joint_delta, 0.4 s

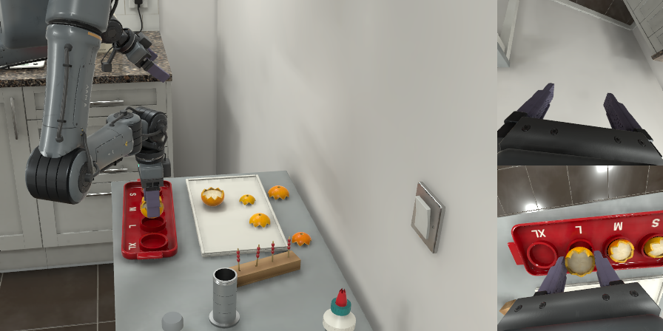R joints -21 22 -46 117 20 -87 43, 194 -97 62, 0 0 -100, 23 97 0, 52. L joints -37 9 8 138 2 -55 -7, 375 342 248, 73 18 -66, 2 96 28, 94. Torso joints 667. Base. Camera -244 -1402 854, 42 79 -45, 89 -46 3

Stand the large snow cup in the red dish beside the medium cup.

R500498500499500501499498 B500500500
